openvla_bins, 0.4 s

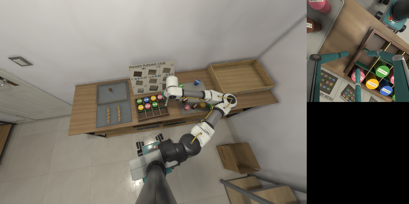R 121 -7 957, 0 39 92, -97 21 -9, 59, tips 0 -36 200, 31 18 199, -31 18 199. Base. Camera 981, 0 -40 -92

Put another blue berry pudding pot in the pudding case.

205 117 132 128 136 144 87 128 128 128 128 128 128 128 128 128 128 128 128
